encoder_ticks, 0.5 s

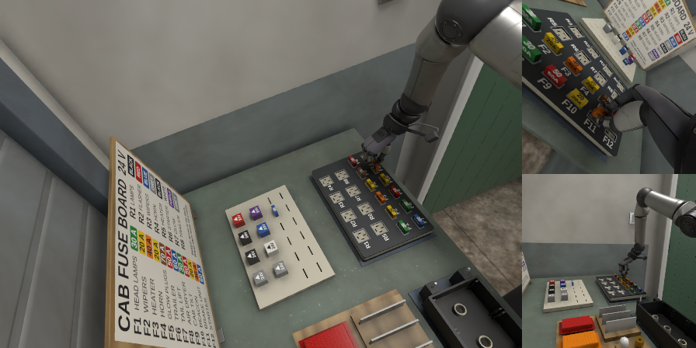R joints 147 52 -71 108 -90 53 23, 199 -504 60, 1 0 -100, 100 -3 1, 0, tips 13 30 105, 14 46 105, 6 38 54, -8 36 48. Torso joints 825. Base. Camera 563 -60 737, -7 -64 -77, -93 33 -19
3719,2641,1242,3276,1019,2653,2314,0,13,30,105,14,46,105,6,38,54,-8,36,48,825,0,0,2048

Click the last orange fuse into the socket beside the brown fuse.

3720,2627,1234,3285,1017,2659,2320,0,14,39,102,15,39,103,6,38,54,-8,36,48,825,0,0,2048
